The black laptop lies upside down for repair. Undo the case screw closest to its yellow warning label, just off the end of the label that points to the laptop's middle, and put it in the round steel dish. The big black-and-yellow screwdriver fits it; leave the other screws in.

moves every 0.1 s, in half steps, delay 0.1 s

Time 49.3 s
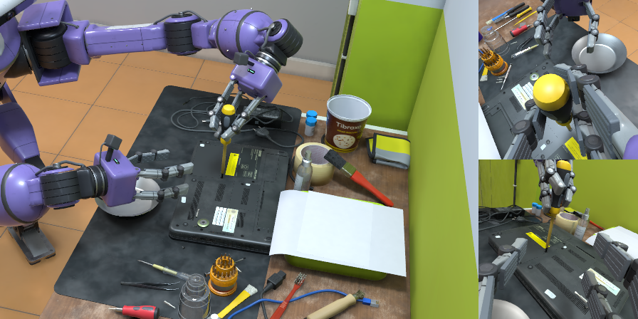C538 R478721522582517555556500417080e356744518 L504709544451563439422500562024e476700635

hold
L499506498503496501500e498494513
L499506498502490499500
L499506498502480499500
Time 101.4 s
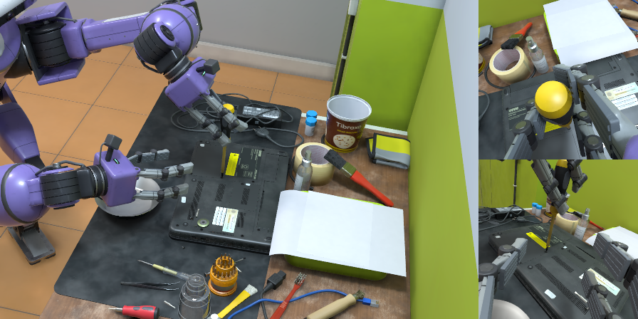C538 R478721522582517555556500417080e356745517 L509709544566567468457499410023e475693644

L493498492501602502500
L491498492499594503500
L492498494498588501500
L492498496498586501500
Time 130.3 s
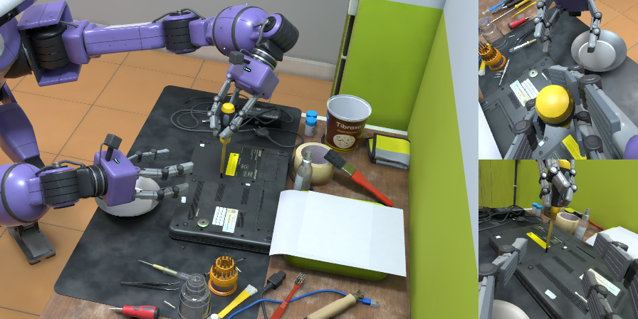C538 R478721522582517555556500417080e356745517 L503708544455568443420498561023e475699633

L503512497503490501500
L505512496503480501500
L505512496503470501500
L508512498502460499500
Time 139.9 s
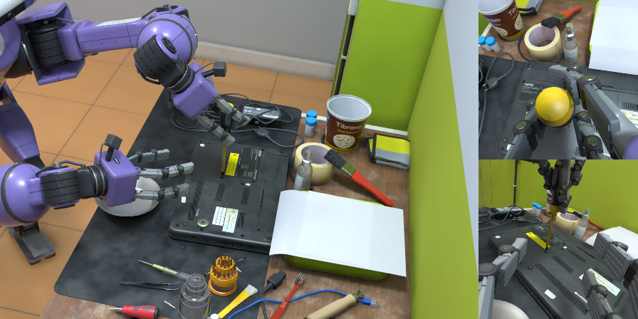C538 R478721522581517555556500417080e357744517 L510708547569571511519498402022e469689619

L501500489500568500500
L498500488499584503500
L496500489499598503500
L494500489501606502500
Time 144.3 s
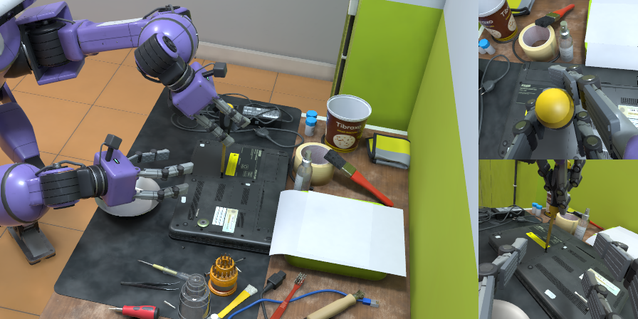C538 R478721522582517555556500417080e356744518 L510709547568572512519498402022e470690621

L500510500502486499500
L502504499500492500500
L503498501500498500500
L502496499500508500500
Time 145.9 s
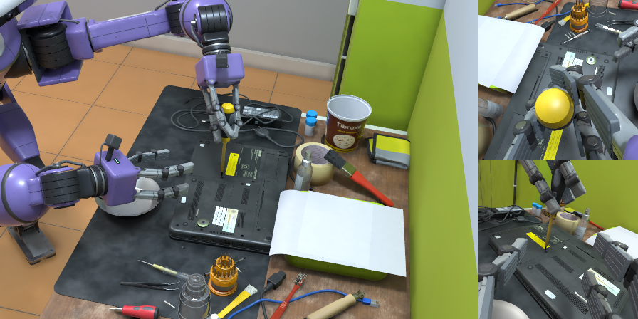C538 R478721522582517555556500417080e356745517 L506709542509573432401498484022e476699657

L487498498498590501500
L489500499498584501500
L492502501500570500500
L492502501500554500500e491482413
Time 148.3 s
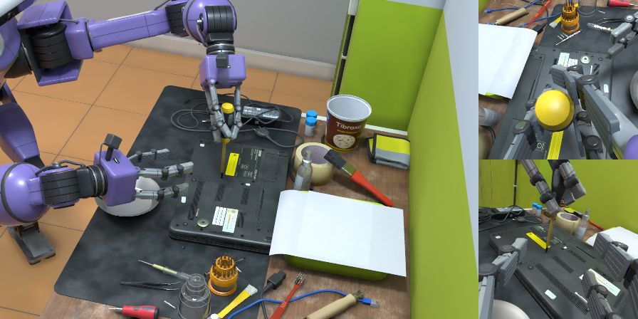C538 R478720523581517556556500417080e357745517 L507709542525572436408498462022e476698658

L514512504501418502500e500486466
L514512504500418500500e499482446
L511512507500418500500e498484429
L511510509500418500500e495484418
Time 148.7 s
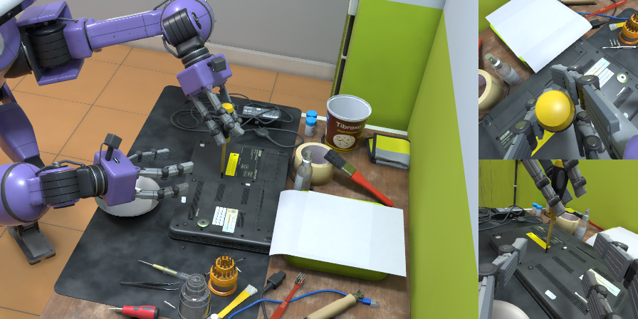C538 R478721523581517555556500417080e357744517 L509709544554572457439497420021e475696651

L509510510500420500500e490482409
L506510511502422499500e485484406
L503510510501432497500e482486418
L501510508501442497500
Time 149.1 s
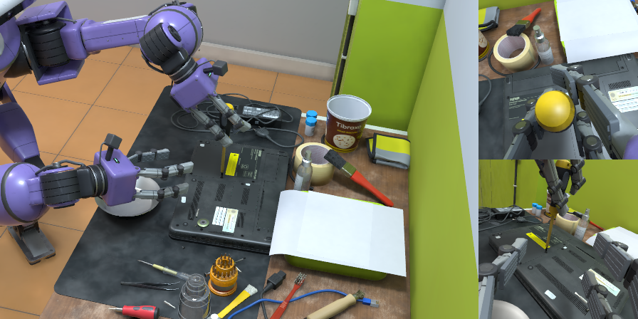C538 R478720522582517555556500417080e356744518 L510709546568573493493497400021e473692632

L502510508502454499500
L502510506502464499500
L501510504500474500500
L501508502502484499500
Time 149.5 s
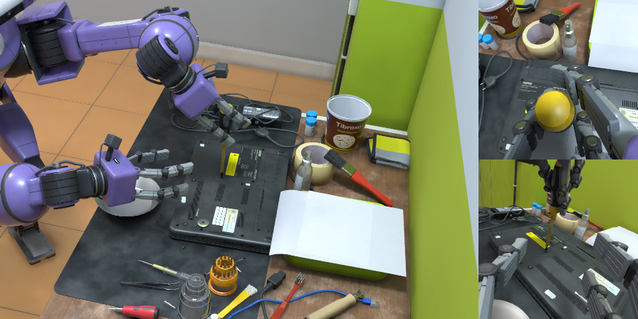C538 R478721522582517555556500417080e356744518 L510709547567573514524497403021e469690619

L503502501502492499500
L503496501
L503496501500506500500
L501496497499518498500
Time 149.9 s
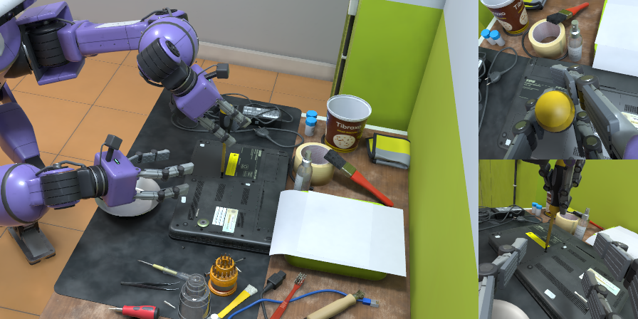C538 R478721522581517555556500417080e356744518 L510709547567573518528498404021e468690617

L501498496500534500500
L499500492500550500500
L501500489498568501500e522506588
L498500488499584503500
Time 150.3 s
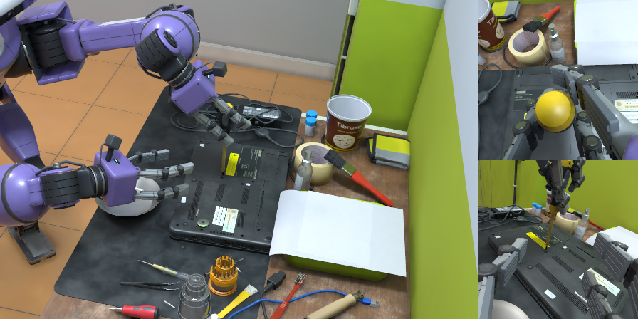C538 R478721522581517555556500417080e356744518 L510709546570572496497498400021e471691626

L494500489501598502500
L492500488501604502500
L490498489499602503500
L489498491499598503500
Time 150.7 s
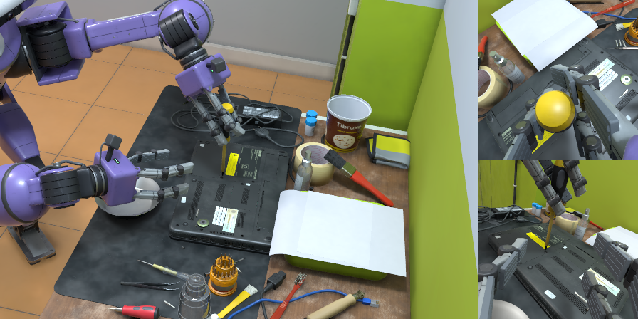C538 R478721522582517555556500417080e356745517 L508709543543573447424499435021e476697653

L489498493499596503500e499512536
L488498495496592501500e501504508
L489496497496590501500
L487498500498590501500
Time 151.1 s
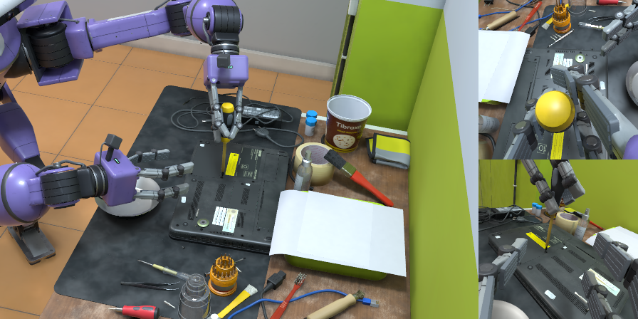C538 R478721522582517555556500417080e356744517 L506709542504573431400498493021e476698657

L487500500500584500500
L490500501500570500500
L492498501500554500500
L494500502502534499500
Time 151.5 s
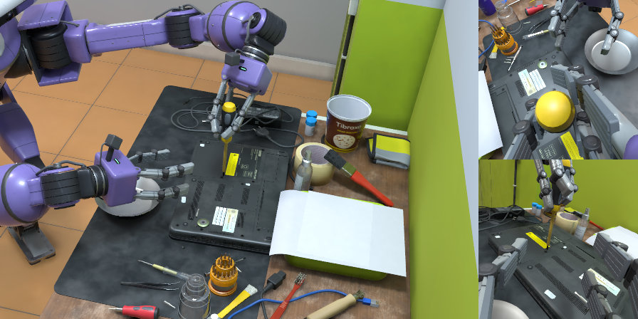C538 R478721522582517555556500417080e356744517 L504709543464572440413498550021e476699641

L496502501502520499500
L496504501
L498506501
L500508500
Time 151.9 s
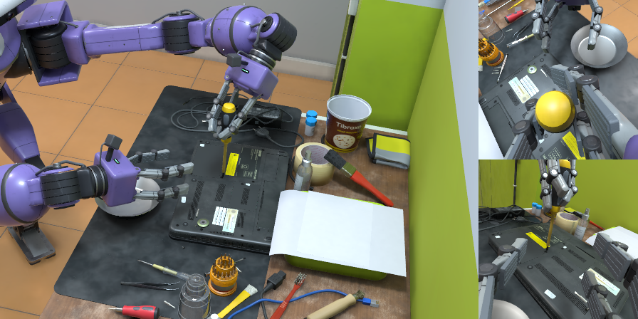C538 R478721522582517555556500417080e356744517 L503709543457573446420498561021e475698631

L500508500
hold
hold
L499502498
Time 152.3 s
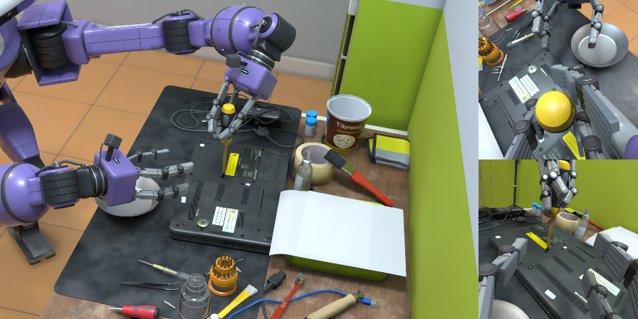C538 R478721522582517555556500417080e356744517 L503710543458573446420499561021e475698632

L499498498501498504500
L499494498
L497490499501498504500
L497496499
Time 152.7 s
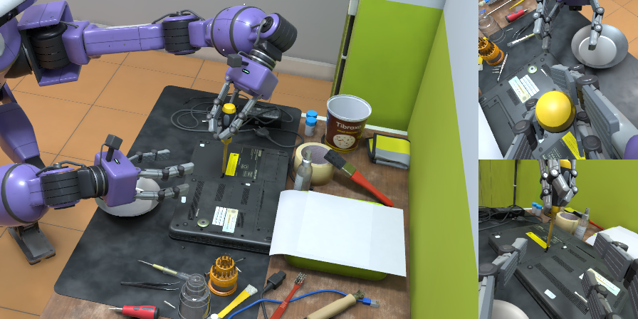C538 R478721522581517555556500417080e356745517 L503709543457572446420497560021e475698631

L499504498
L502506499
L500506500
L500508500
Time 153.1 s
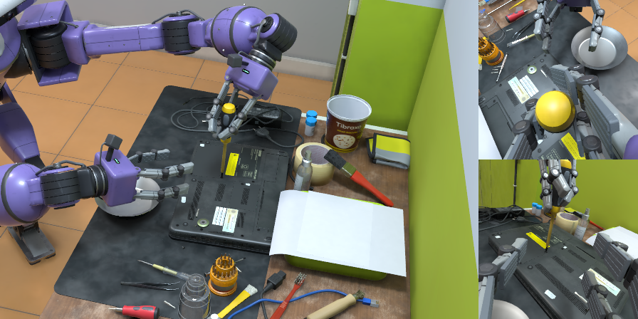C538 R478721522582517555556500417080e356744517 L503709543457572446420497559021e475698631

L500510500
hold
hold
L501512497502496499500
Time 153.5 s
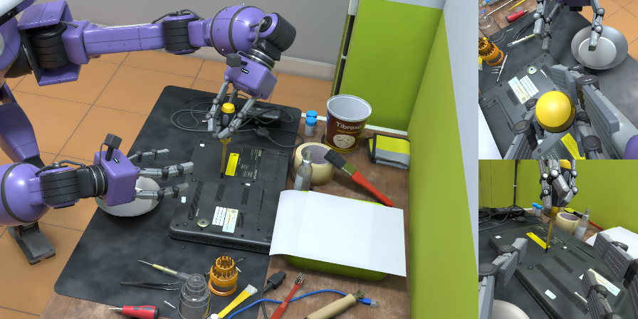C538 R478721522582517555556500417080e356744517 L503709543457572446420497559021e475698631

L501514496504490499500
L503514497504482499500
L505512496503472501500
L510512497501460502500e505504568
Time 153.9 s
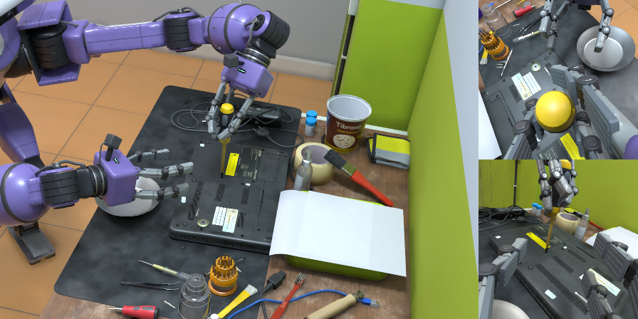C538 R478721522582517555556500417080e357744517 L503709542464573442414497551021e476699635

L511512496501450502500e502498573
L512512498503438501500
L514512498503430501500
L515512500501424502500
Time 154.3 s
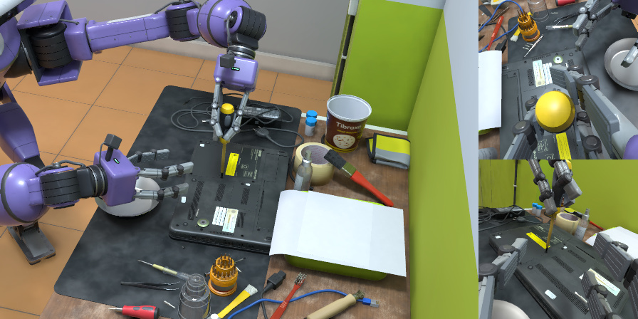C538 R478721522581517555556500417080e356744518 L505709541490573433401497511021e476698650

L515512501501420502500
L516512503501420502500
L514512504501420502500
L514512506503418501500
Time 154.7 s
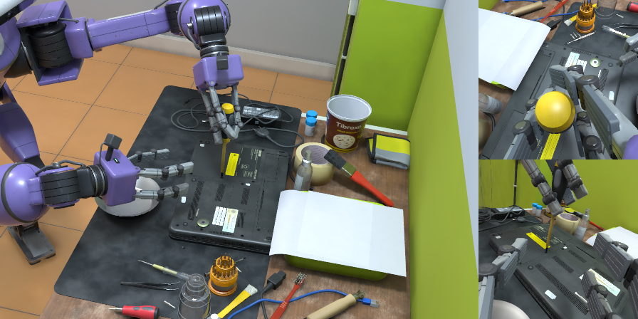C538 R478721523581517555556500417080e357744518 L508709542534573441415497447021e475697656

L513512506502418499500e498480448
L511512509500418500500
L510512511500418500500
L509512510500420500500
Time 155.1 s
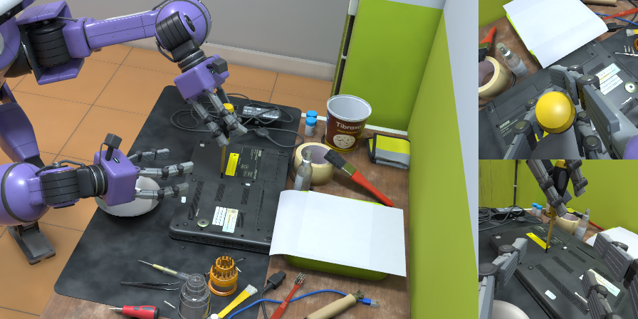C538 R478720523581517555556500417080e356744518 L510709544559573466454496411021e475694646

L507512510502424499500
L503510510502432499500e481486420
R499500498500502500460 L503510510500442500500e481486433
R489496499499508503460 L502510508499454498500
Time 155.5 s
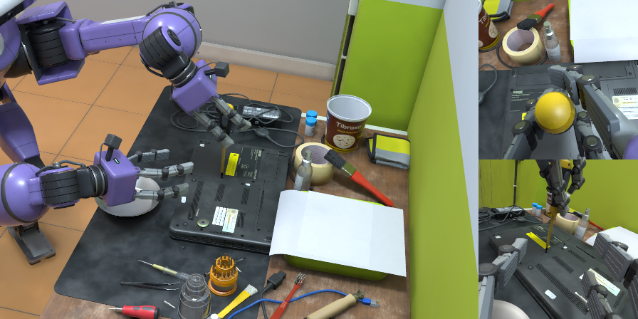C538 R478721522582517555556500417080e357744518 L510710546568574501505497400021e472690628

R475488500499516503460 L502510506501464497500
R460482498499524503500e434518471 L501510504502476499500
R448478496497532505500e419506465 L503508503500484500500
R443474499497534505460 L503502503
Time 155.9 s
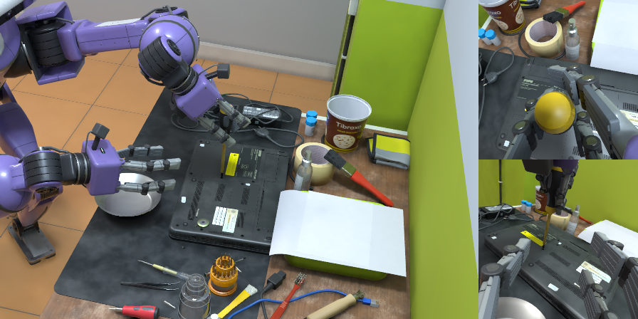C538 R469717522590520538539500408056e342747511 L510710547565574517529497404021e468689618

R444472501499532504470 L503496501
R454480502501526504500 L503488501
R467484502501518502500 L499482498
R484492501501508502500 L494478494498510501500
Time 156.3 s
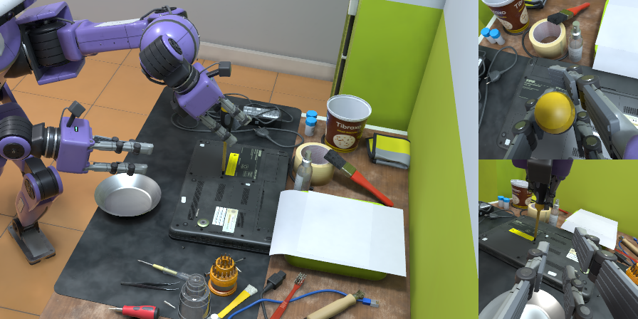C538 R460712522595523520520500402026e330743506 L511708548565573518530497405021e468689617

R496498499 L487478487498522501500
R500500500500500500500 L479482481495534504500
L471486474493542504500
L471486474493546504500
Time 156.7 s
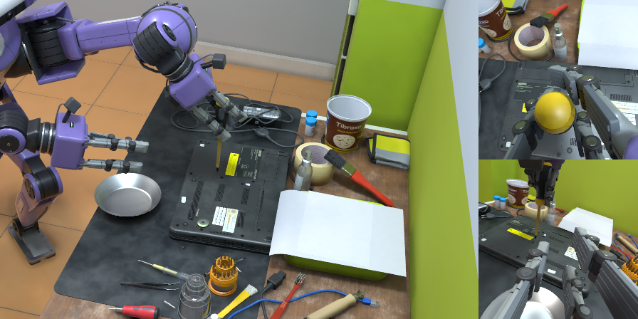C538 R458711522596523517518500402026e328742506 L507704544566575502510494401021e469687620

L470488472494548506500
L468488472494548506500e509500541
L468488472491546505500
L469486474491546505500
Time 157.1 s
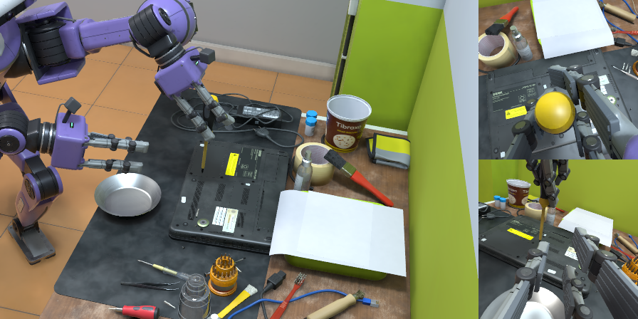C538 R458711522596523517518500402026e328742506 L499700537558576472470488405021e472688631

L471488474494548506500e512522524
L470488472494548506500
L470488472491548505500
R500500500 L469486474491548505500
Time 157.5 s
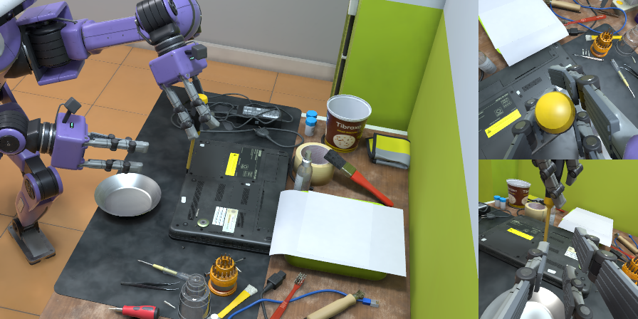C538 R458712522596523517518500402026e328742506 L493698532543576452442483420021e473691634

L467486475494548506500
L468488472494546506500
L468488472493546504500
L469486474491548505500
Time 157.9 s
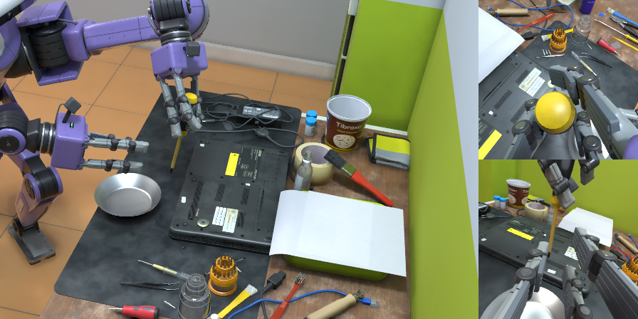C538 R458712522596523517518500402026e328742506 L485695526520575436419476447021e474693637

L469486476491546505500
L475490481493536504500
L481494485497526503500
L489496493498514501500
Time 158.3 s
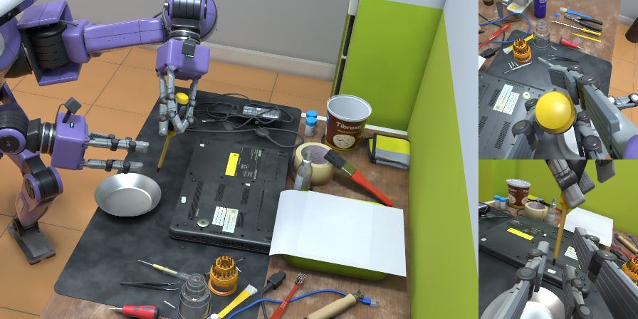C538 R458712522596523517518500402026e328742506 L479692521496571430407471476021e475695635

L497498499
hold
hold
R511502501
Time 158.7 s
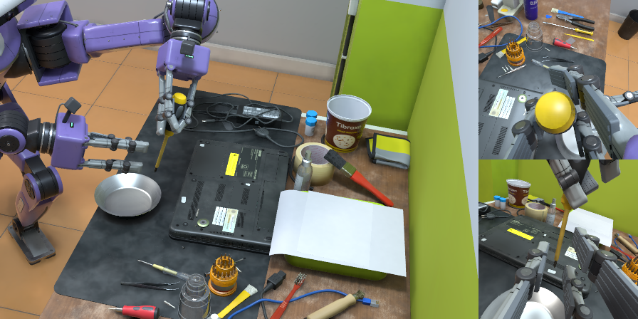C538 R458712522596523517518500402026e328742506 L478692520494571429406471480021e475696633

R522506503 L500498500501500502500
R533508506499500503500 L500496500
R538510507 L500496500
R533508506
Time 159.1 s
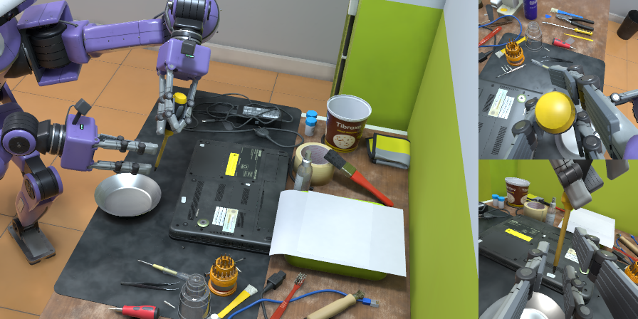C538 R464713523595524517518500402026e332742507 L478692520493571430407470480021e475696633

R525506505
R511502503
hold
R500500500
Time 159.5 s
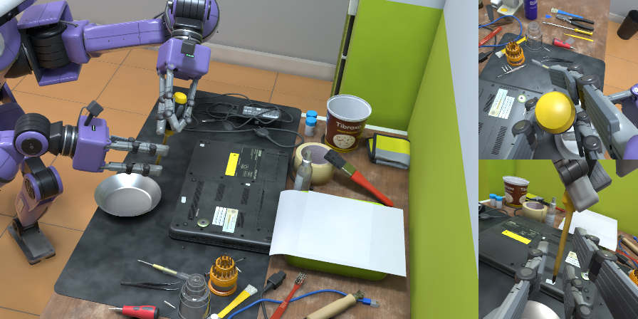C538 R468714524595524517518500402026e337742508 L478691520493571430407471480021e475696633

R500500500500500500474
hold
hold
hold
hold
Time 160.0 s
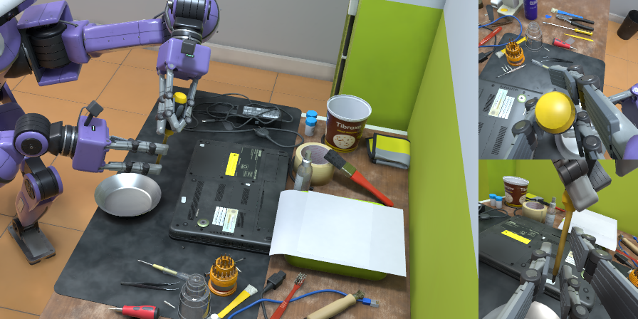C538 R468714524595524517518500402010e337742508 L478691520493571430407471480021e475696633

hold
hold
hold
hold
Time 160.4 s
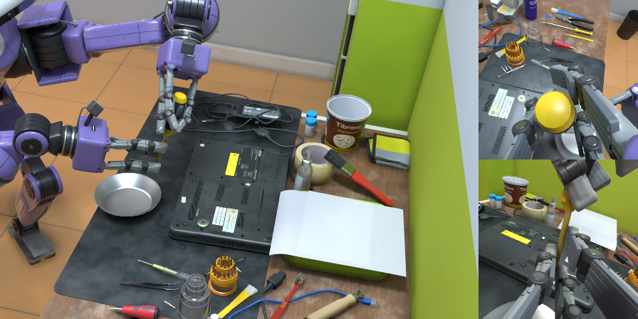C538 R468714524595524517518500402006e337742508 L478691521493571430407470480021e475696633

hold
R501498502
hold
hold
hold
L499500498500500500522
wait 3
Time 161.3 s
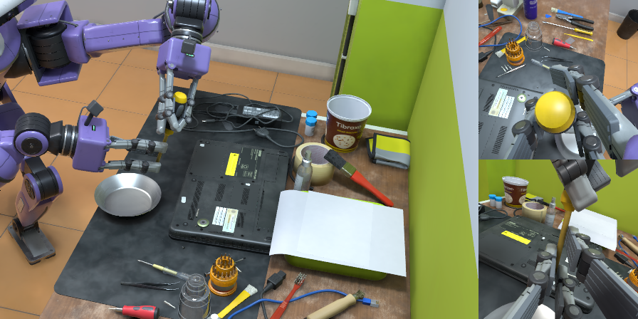C538 R468714524595524517518500402006e337741508 L478691520493571430407470480026e474695633

hold
hold
L501492508
L503480522
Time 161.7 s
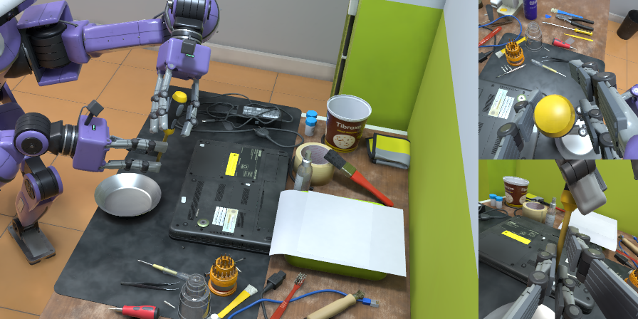C538 R468714524595524517518500402006e337741508 L478691520493571430407470480049e474696633

L504462539e498482520
L504446553e496476527
R499504496499504504500 L509452556497504499500
R496510489498508513500 L520478548495510497500
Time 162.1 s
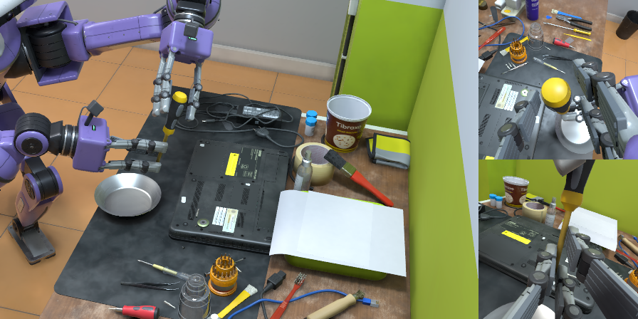C538 R468714524595525517518500402006e337741508 L479682530493570429406471480050e474692639

R495520478497512524500 L531514538488518495500
R492530469496518535500 L541544529481526493500
R491534465494520542500 L548558525479530494486
R490532463493522544500 L549562522479532494500
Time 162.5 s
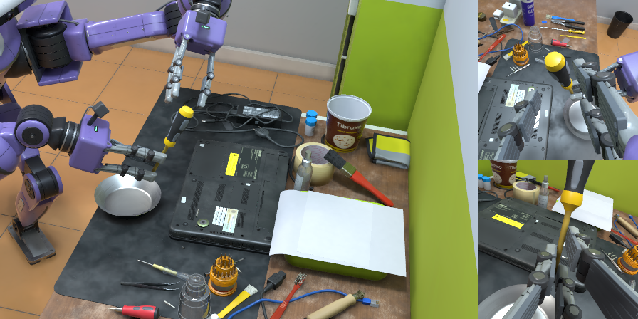C538 R467718519591541508509500400006e338734507 L485685537486564425404473495050e476697648

R488532464493522542500 L547564523477532493500
R489532466494522542500 L547564523477532493500
R488532464494522542500 L550562524479532492500
R488532464493522542500 L549564522479532492500
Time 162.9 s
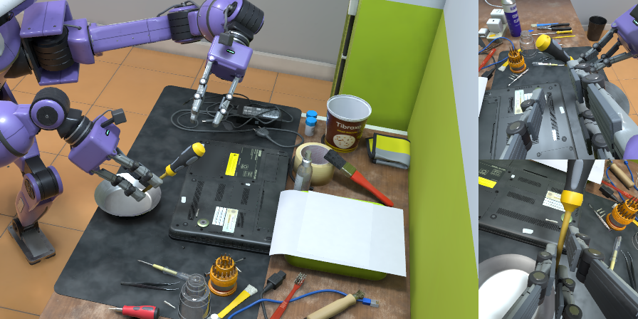C538 R464727510569571490491495401006e348719510 L497701543467551420405481526036e477706657

R488532464493522542500 L547564523478532490500
R489532466493522542500 L545564523478532490500
R486532464493522542500 L540560521481528493500e509526455
R488532464494522542500 L531554513486522494500
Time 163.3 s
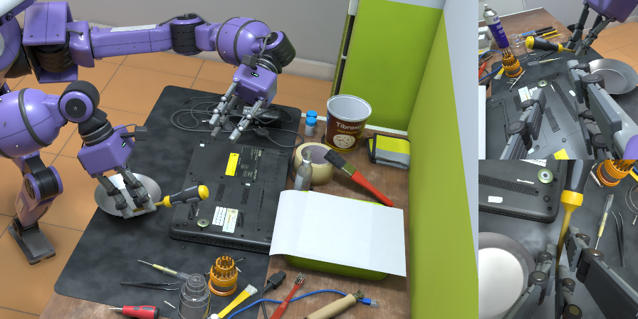C538 R462733503544587478479487403006e357711516 L507713548453541422413492548036e479712653

R490530470495520537500 L517546507490514495500
R493528477495516531500 L505540503
R497524484497508522500 L501530502
R502522493500502513500 L500522500
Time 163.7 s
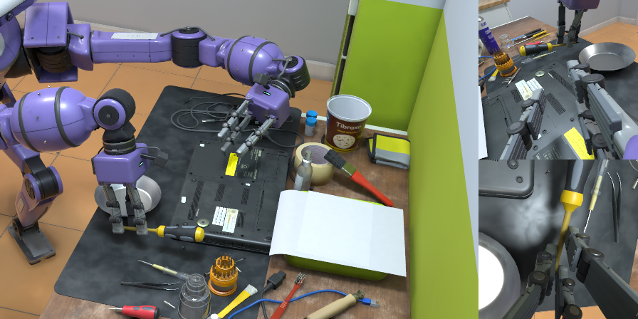C538 R459741496510595471470476408006e374705531 L512725550445535424419499558036e479717648

R505522496502500506500 L500512500
R508524498504500505500 L500506500
R506522498504500505500
R504514499
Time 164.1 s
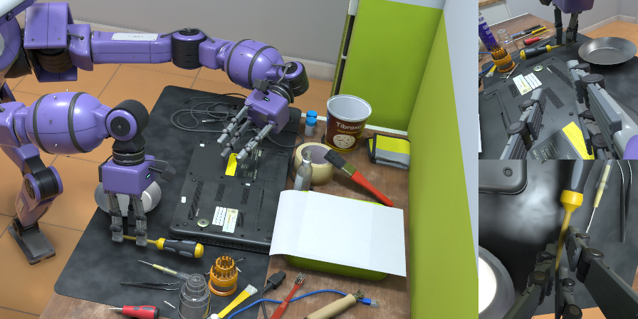C538 R460745495505596473471476407006e379706535 L512727550445536424419499558036e479718648

R501508497500500500520
hold
hold
R501500502500500500500
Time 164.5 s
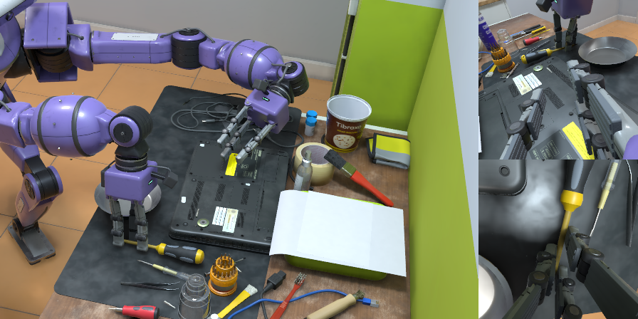C538 R460747494503597474471476407006e380706537 L512727550445536424419498558036e479718648

hold
hold
hold
hold
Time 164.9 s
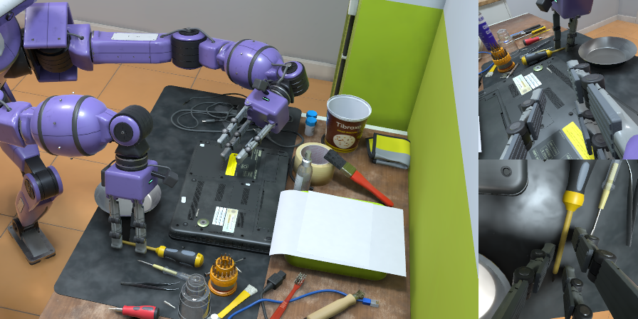C538 R460747495503597474471476407025e380706537 L512727550445536424419499558036e479718648

R501490502
R499476504
R496460508496500495500
R494450508494500489510
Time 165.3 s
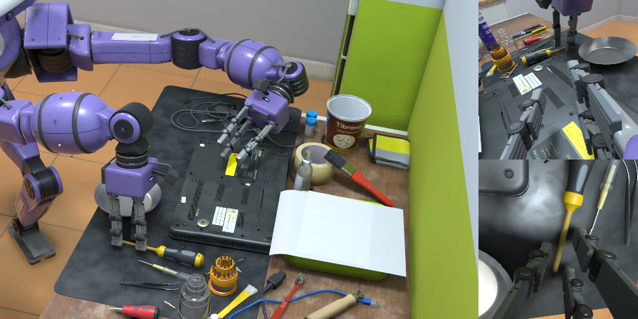C538 R460744496504596474471476407026e379704536 L512727550445536424419498558036e479718648

R489448504491500484500
R489450506488498481500 L500500500
R497460511493492477500
R511472522500486475500
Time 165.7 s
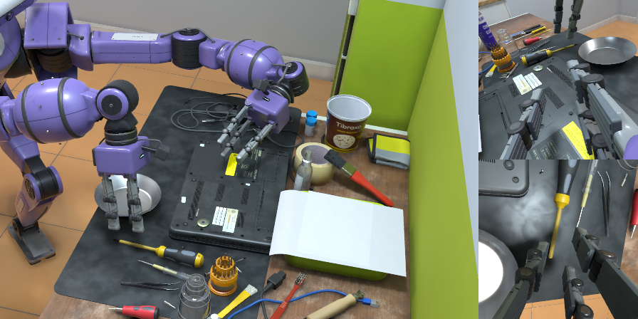C538 R459732497517593466469472409035e367702525 L512727550445536424419498558036e479718648

R530486534508476472500
R542494547512468473500
R546498550514464472500
R546498550516464470500
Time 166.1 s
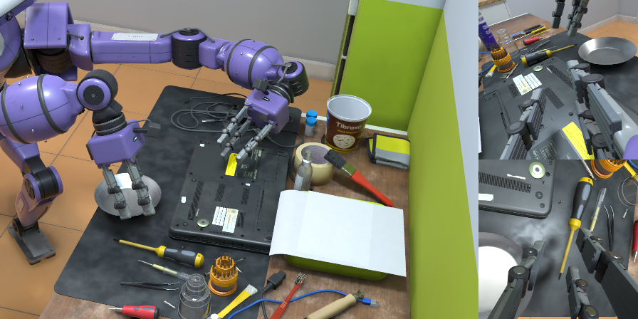C538 R466729506542588477483483403036e361708519 L512727550445536424419498558036e479718648

R545498549516464470500
R546498550514464472500
R546498552514464472500
R546498550514464470500
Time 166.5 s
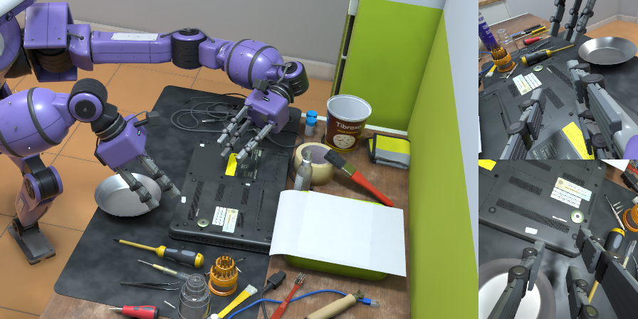C538 R474729516561579498505494400036e360715517 L512727550445536424419498558036e479718648

R545498549516464470500
R546498550516464470500
R544498553514464470500
R544498551514464470500
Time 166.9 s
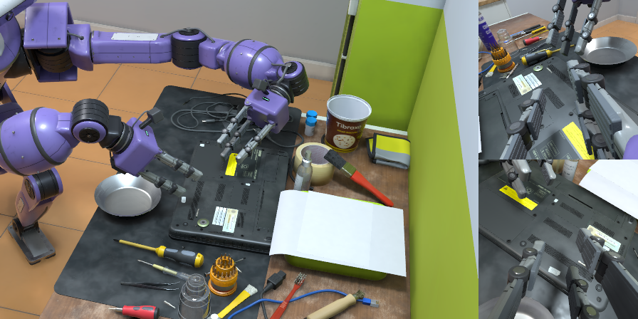C538 R486728529575560528535501406036e365727520 L512727550445536424419499558036e479718648

R544498551514466470500
R543498549514466472500
R539502544512470477500 L497506497500504500500
R536508539507478483500 L495512491500506500500
